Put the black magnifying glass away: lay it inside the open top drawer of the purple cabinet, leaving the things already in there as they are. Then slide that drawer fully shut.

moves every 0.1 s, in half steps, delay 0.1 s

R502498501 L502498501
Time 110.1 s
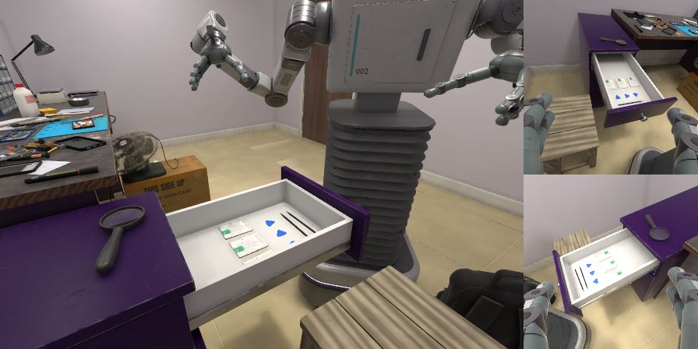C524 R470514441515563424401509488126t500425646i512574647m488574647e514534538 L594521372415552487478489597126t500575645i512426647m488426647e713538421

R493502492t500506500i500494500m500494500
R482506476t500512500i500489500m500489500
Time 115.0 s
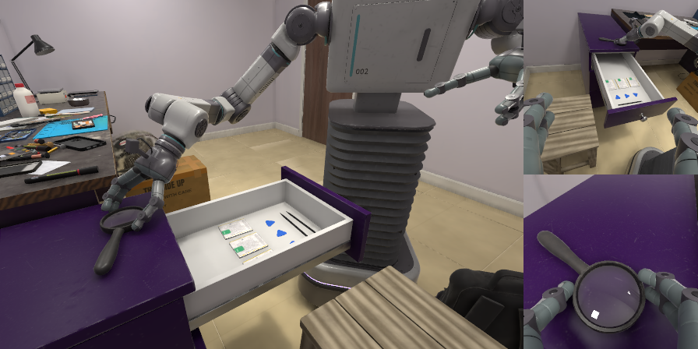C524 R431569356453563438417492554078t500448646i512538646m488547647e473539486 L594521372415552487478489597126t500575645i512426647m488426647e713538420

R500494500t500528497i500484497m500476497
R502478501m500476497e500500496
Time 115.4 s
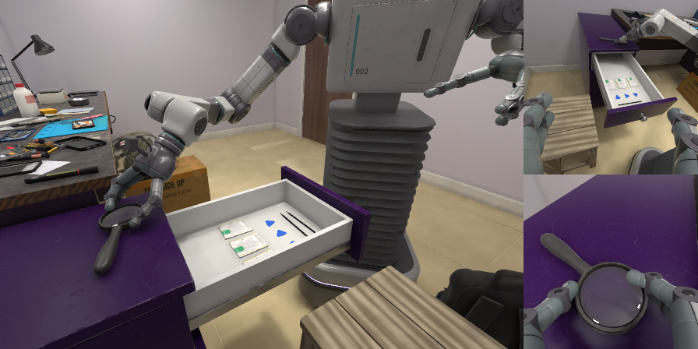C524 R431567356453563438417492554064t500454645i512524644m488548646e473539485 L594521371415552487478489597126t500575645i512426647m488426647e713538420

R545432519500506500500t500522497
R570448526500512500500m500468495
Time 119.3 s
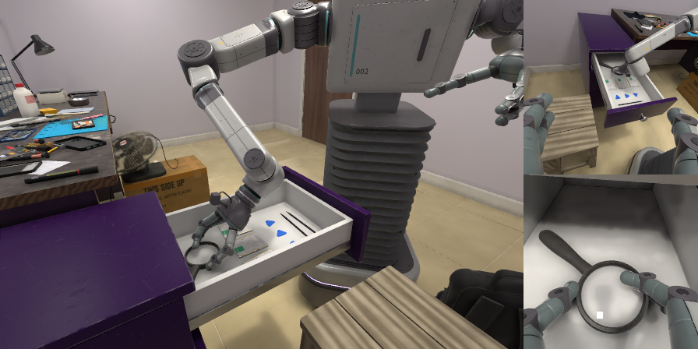C524 R465602365435565460442492581061t500455645i512518643m488548646e456503446 L594521371415552487478489597126t500575645i512426647m488426647e713538421

Rt500516498m500475497
Rt500506500m500492500
Rt500499500i500501500m500501500
R501498503t500499500i500502500m500501500
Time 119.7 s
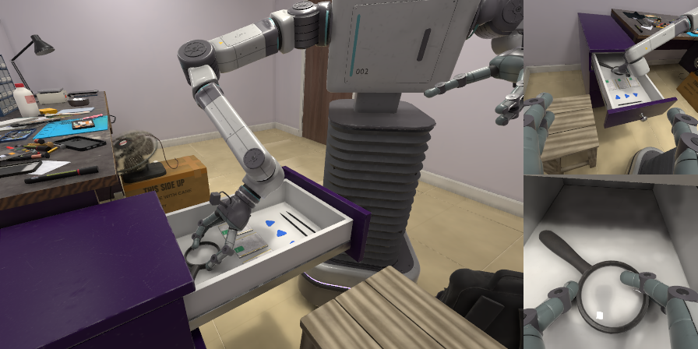C524 R465602365435565460442492581062t500455645i512518643m488549646e456503446 L594521371415552487478489597126t500575645i512426647m488426647e713538421

Rt500498500i500503500m500501500
Rt500498500i500503500m500501500
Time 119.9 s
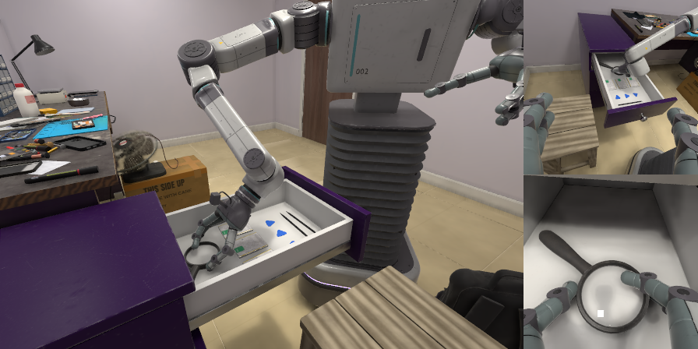C524 R465602365435565460442492581065t500453645i512520643m488551646e456503446 L594521371415552487478489597126t500575645i512426647m488426647e713538421

Rt500495500i500508501m500505500
Rt500490500i500521502m500510500
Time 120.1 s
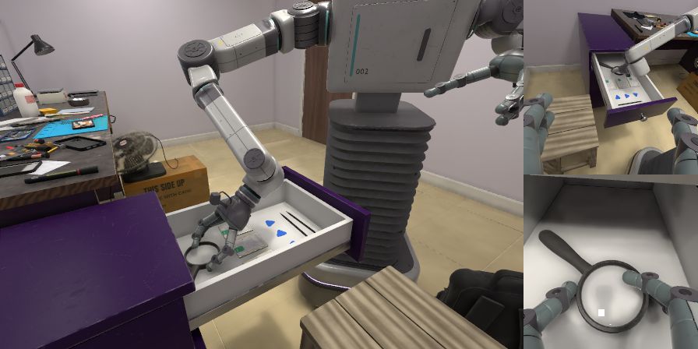C524 R465602365436565460442492581067t500452645i512522643m488551646e456503446 L594521372415552487478489597126t500575645i512426647m488426647e713538421

Ri500527503
Rt500496500i500524502m500504500
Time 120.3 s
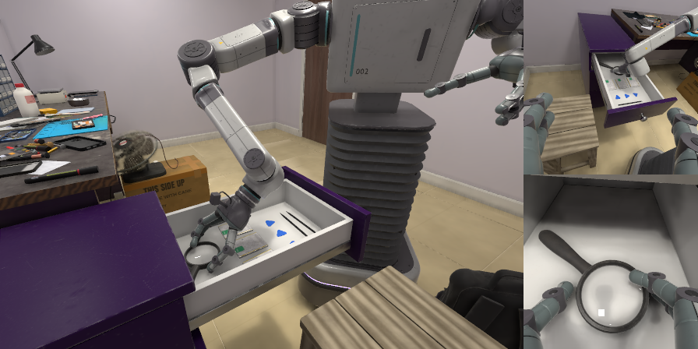C524 R465602365436565460442492581083t500446645i512533645m488557647e456503446 L594521371415552487478489597126t500575645i512426647m488426647e713538421

Rt500501500i500515501m500499500
Rm500497500
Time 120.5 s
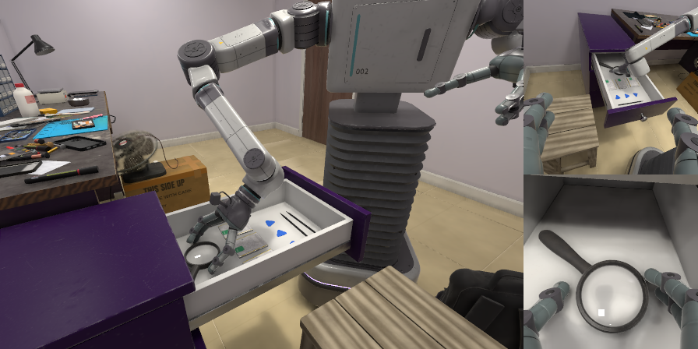C524 R465602365436565460442492581094t500443645i512549647m488560647e456503446 L594521371415552487478489597126t500575645i512426647m488426647e713538421

R502492501t500501500m500496500 L504496500
R503474502m500496500 L523494497
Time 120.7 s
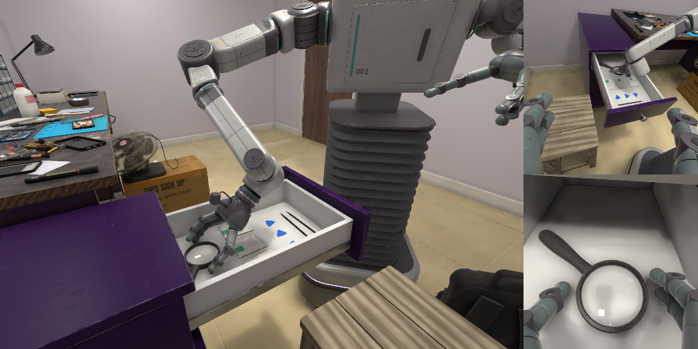C524 R465602365436565460442492581093t500445645i512553647m488558646e456503446 L594521371415552487478489597126t500575645i512426647m488426647e713538421

R510454506m500497500 L543490492
R529434519i500501500 L570486487
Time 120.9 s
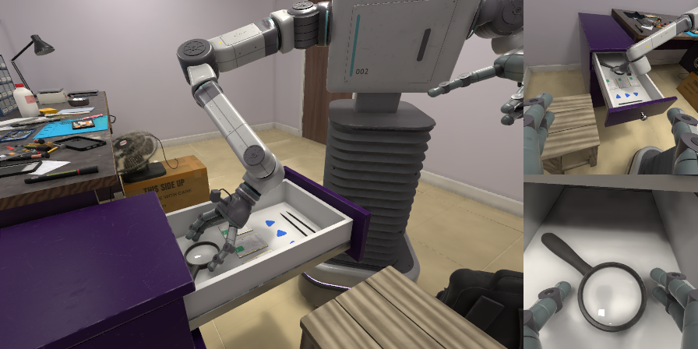C524 R465599365436565460442492581092t500445645i512553647m488555646e456502446 L597521371415552487478489597126t500575645i512426647m488426647e714538421

R548424529 L587484481e530484549
R558418535 L592482481e521492549
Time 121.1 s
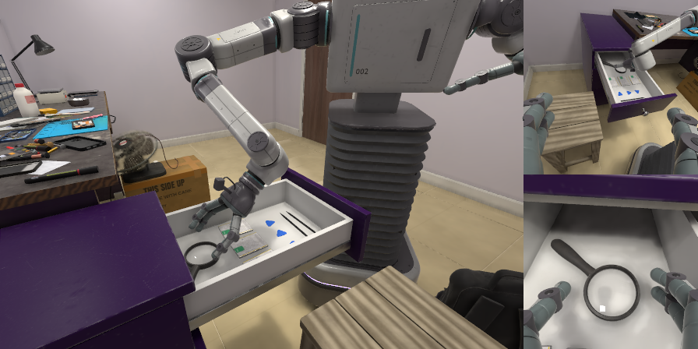C524 R469592368436565460442493581092t500445645i512553647m488555646e454500449 L605519369415552487478489597126t500575645i512426647m488426647e718535426

R562412537 L587482481
R555408533501498498500 L568488486
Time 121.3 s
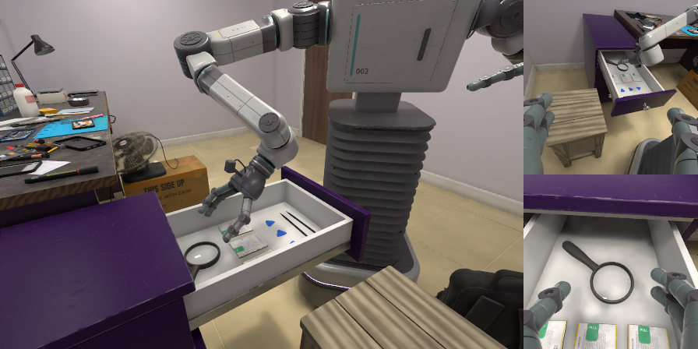C524 R475583372436565460442493581092t500445645i512554647m488555646e453497451 L615517367415551486478489597126t500575645i512426647m488426647e721534432

R551404527502496497500e490466510 L550490489
R567418524504494493500 L528492495
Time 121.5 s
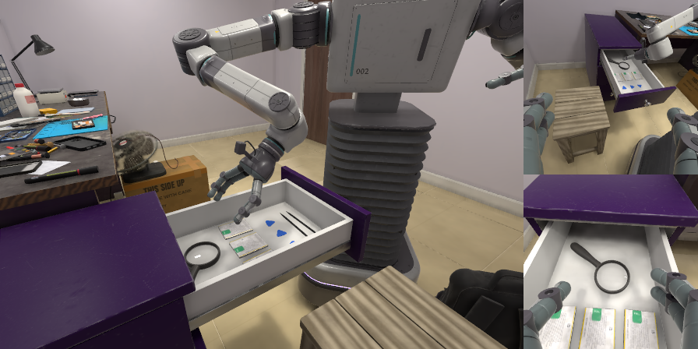C524 R481574375437566459441493580092t500445645i512554647m488555646e452495452 L621517365415551487478489597126t500575645i512426647m488426647e722534435

R586440523503494490500
R600466522503494490500
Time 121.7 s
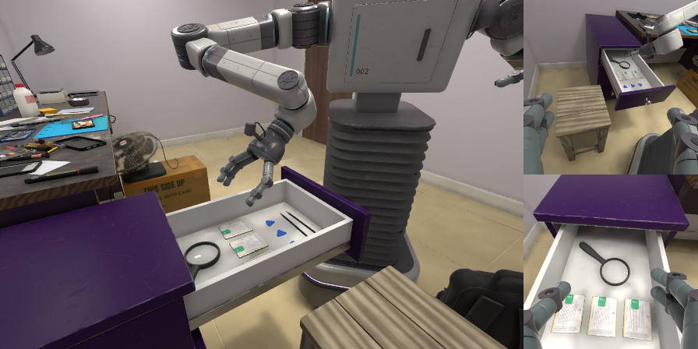C524 R489566377440568459438494579092t500445645i512554647m488555646e451491453 L624516365415551487478489597126t500575645i512426647m488426647e722534437

R608482520503494490500
R609494518503494490500
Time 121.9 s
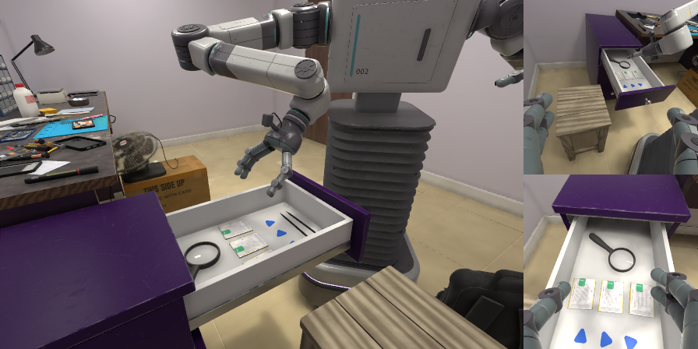C524 R500563380443571458436495577092t500445645i512554647m488555646e453492449 L623516364415552487478489597126t500575645i512426647m488426647e722534436

R609496518503492490500e543514416
R614498519503492490500e555494400
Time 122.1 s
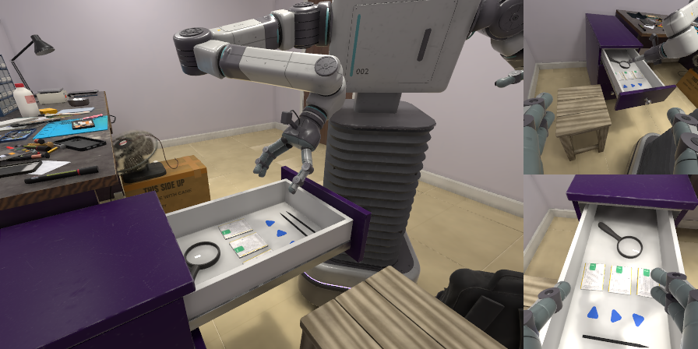C524 R511563381447573457434497575092t500445645i512554647m488555646e456495441 L623516364415552487478489597126t500575645i512426647m488426647e722534436

R612496518505492491500e567476391
R612496518505494491500e578470390
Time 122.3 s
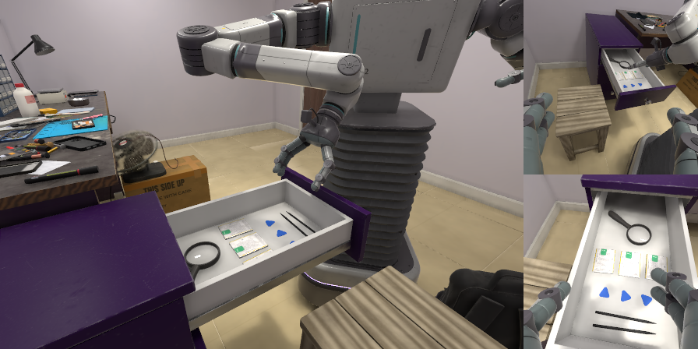C524 R523563383451575457432498573092t500445645i512554647m488555646e461495431 L623516364415552487478489597126t500575645i512426647m488426647e722534436

R611498519505494491500e587466395
R608498520505494491500e596462405
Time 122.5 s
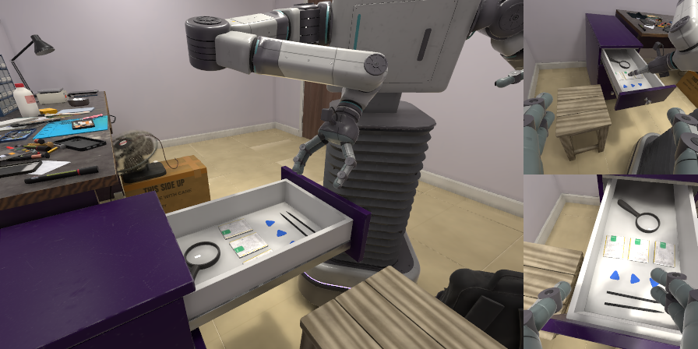C524 R535563385454578457430499572092t500445645i512554647m488555646e470491419 L623516364415552487478489597126t500575645i512426647m488426647e722534436

R609498518504494493500e608460412
R607504517503496495500e621462421
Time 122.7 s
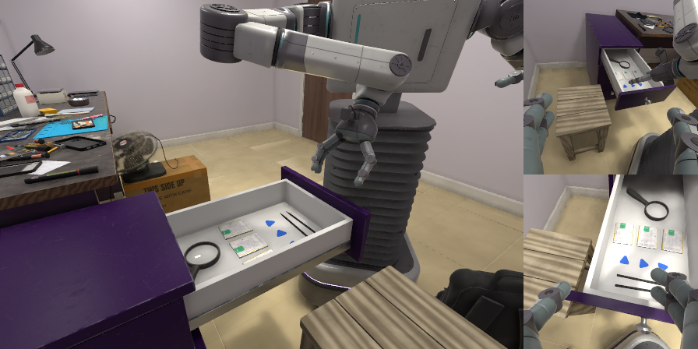C524 R547563387457579457429499570092t500445645i512554647m488555646e480488409 L624516364415552487478489597126t500575645i512426647m488426647e722534436

R606516516e623482434
R587544513e602522459
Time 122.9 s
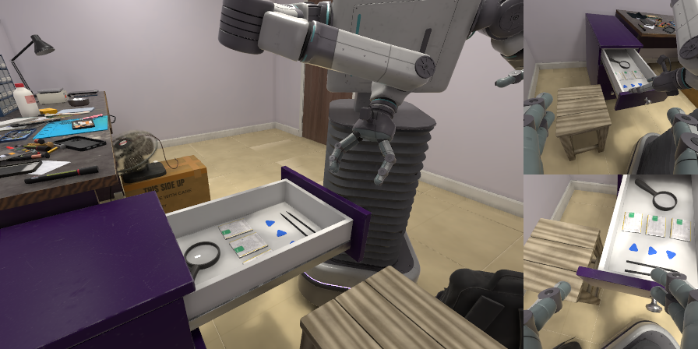C524 R558564389459580457428500569092t500445645i512554647m488555646e493483400 L624516364415552487478489597126t500575645i512426647m488426647e722534436

R564574509e576554479
R533588503
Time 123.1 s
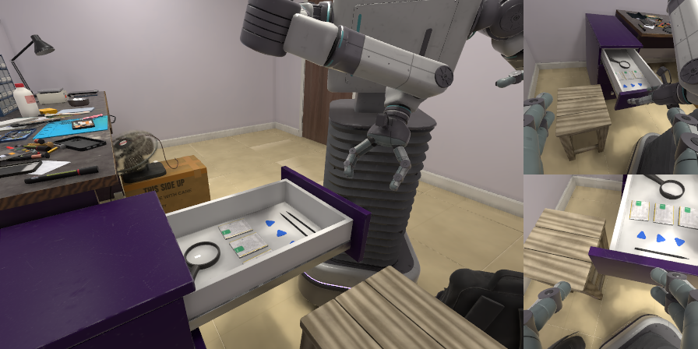C524 R567570390458580457428499569092t500445645i512554647m488555646e505485395 L624516364415551487478489597126t500575645i512426647m488426647e722534436

R505586499
R492568498
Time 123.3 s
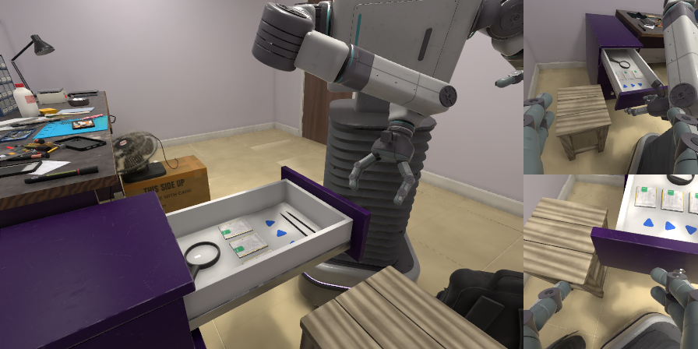C524 R570580390458580458428499569092t500445645i512554647m488555646e511491394 L624516364415552487478489597126t500575645i512426647m488426647e722534436

R494546499
R497524501
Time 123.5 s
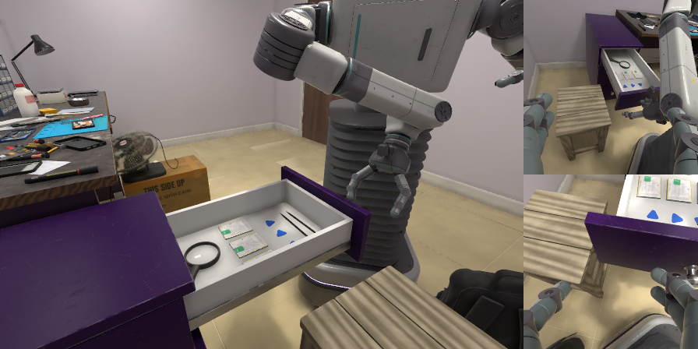C524 R569586389459580457428499569092t500445645i512554647m488555646e512496395 L623516364415552487478489597126t500575645i512426647m488426647e722534436

hold
hold
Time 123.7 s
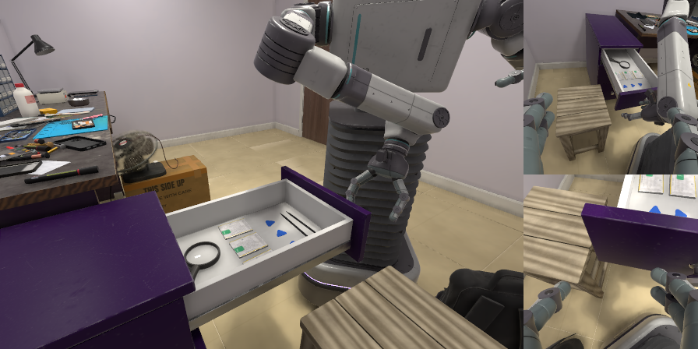C524 R569589389459580457428500569092t500445645i512554647m488555646e512497395 L624516364415552487478489597126t500575645i512426647m488426647e722534436

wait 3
R497498501 L498496503
hold
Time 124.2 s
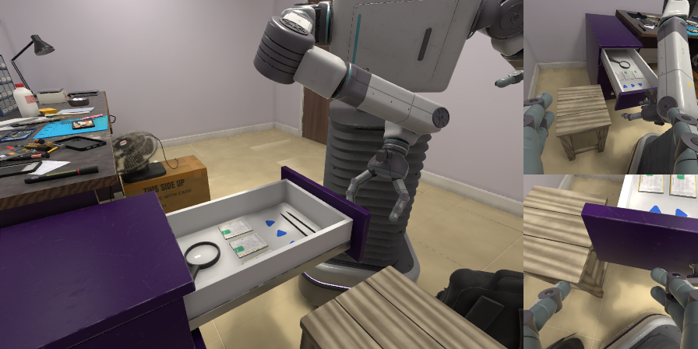C524 R569588389459581457428500569092t500445645i512554647m488555646e512497395 L624516364415552487478489597126t500575645i512426647m488426647e722534436

hold
L498496503
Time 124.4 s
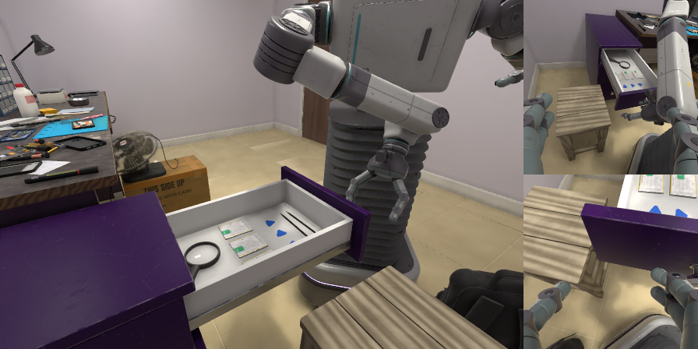C524 R569589389459581457428500569092t500445645i512554647m488555646e512497395 L623516365415551487478489597126t500575645i512426647m488426647e722534436

hold
R497498501
R485498494
R473496487
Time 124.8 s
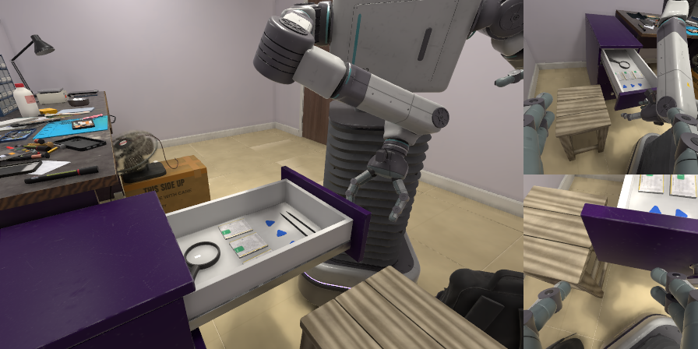C524 R569589389459581457428500569092t500445645i512554647m488555646e512497395 L623516365415551487478489597126t500575645i512426647m488426647e722534436

R466496483
R464498482
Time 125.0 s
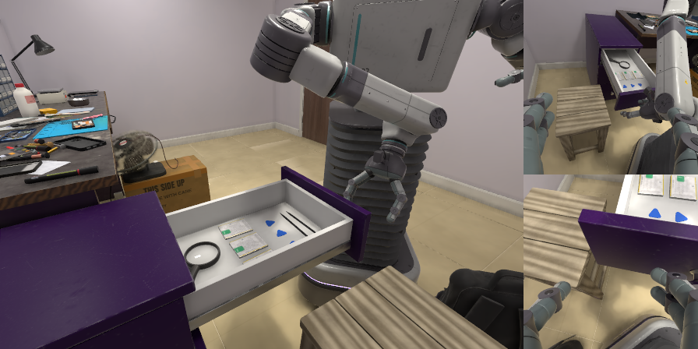C524 R566589387459581457428500569092t500445645i512554647m488555646e509496396 L623516365415551487478489597126t500575645i512426647m488426647e722534436

R460498477
R455498474
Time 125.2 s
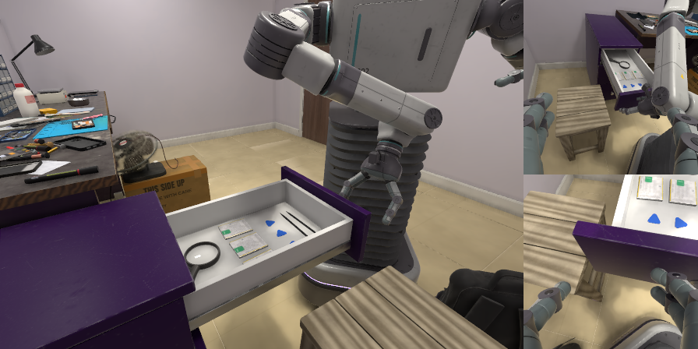C524 R562589385459581457428500569092t500445645i512554647m488555646e506495396 L623516365415552487478489597126t500575645i512426647m488426647e722534436

R439498465
R427498458496500502500
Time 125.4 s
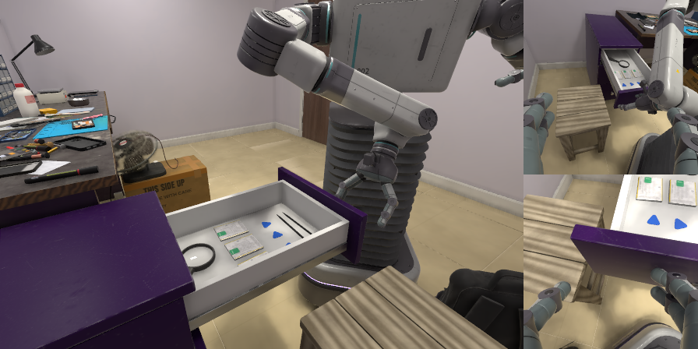C524 R558589383459581458428500569092t500445645i512553647m488555646e502493397 L624516365415551487478489597126t500575645i512426647m488426647e722534436

R418498451494498506500
R412498448493498508500i500502499
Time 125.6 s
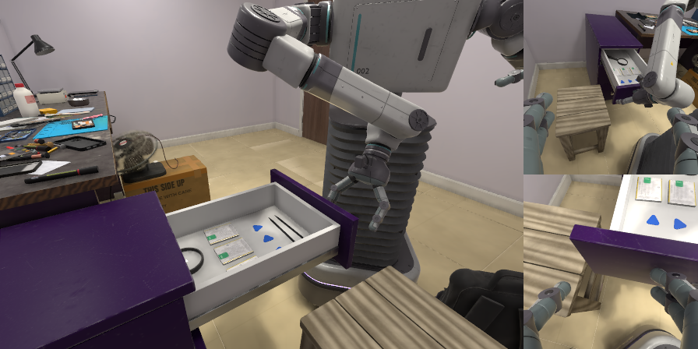C524 R552589379458580457428500570092t500445645i512553647m488555646e497490399 L623516365415551487478489597126t500575645i512426647m488426647e722534436

R409498446492498507500
R410498449492498507500e460472521
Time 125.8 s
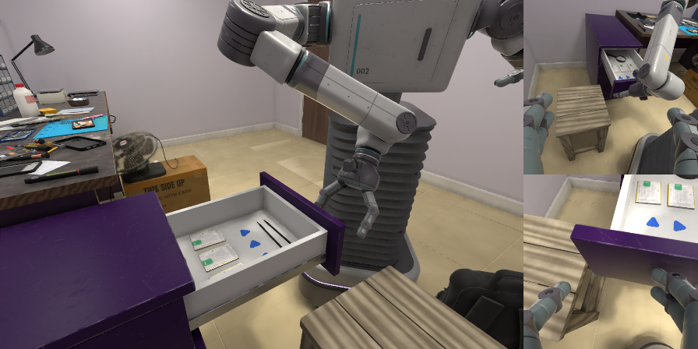C524 R543589373457578456428500569092t500445645i512553647m488555646e492488401 L623516365415551487478489597126t500575645i512426647m488426647e722534436

R408498448491500508500i500502500
R412498448492500509500
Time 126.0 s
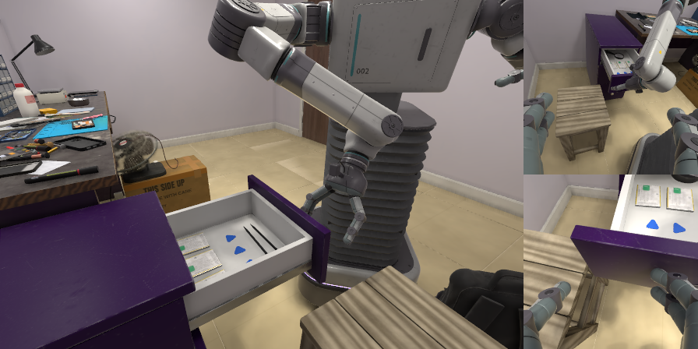C524 R534589368455576453428500569092t500445645i512553646m488555646e487485404 L623516365415551487478489597126t500575645i512426647m488426647e722534436

R411498450493498508500
R410498449492498507500i500503500
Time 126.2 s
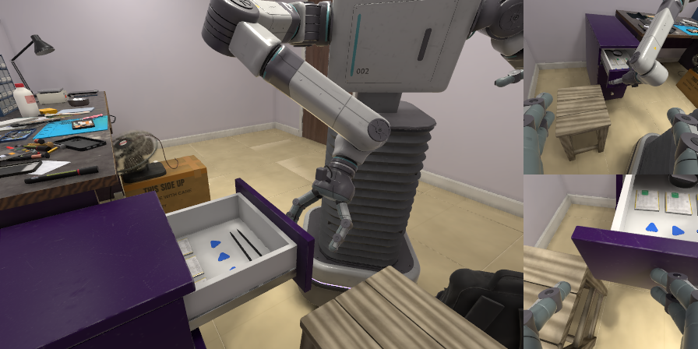C524 R525589362453573451428500570092t500445645i512553646m488555646e484483406 L623516365415551487478489597126t500575645i512426647m488426647e722534436

R408498448491498508500
R411498450492500509500
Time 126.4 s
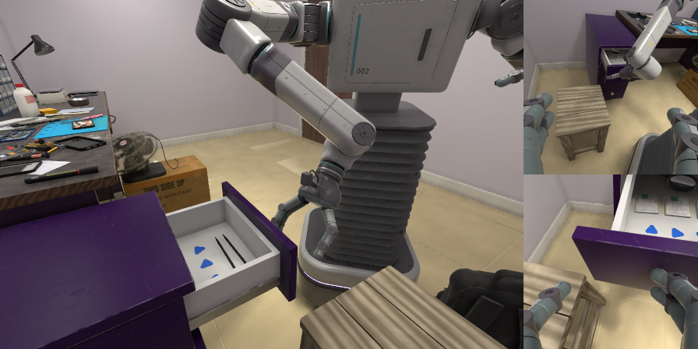C524 R516589357451571449428500569092t500445645i512553646m488555646e480481409 L623516365415551487478489597126t500575645i512426647m488426647e722534436

R411498450493500508500e482492515
R410498449492498507500i500504500e483492513
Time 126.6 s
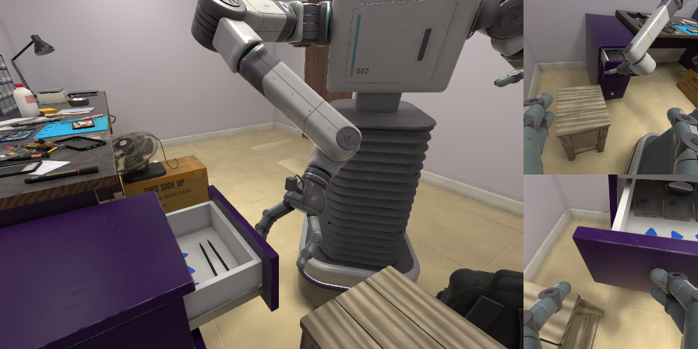C524 R507589352449568447428500569092t500445645i512553646m488555646e477481410 L623516365415552487478489597126t500575645i512426647m488426647e722534436

R411498450494498506500
R415498451i500504501
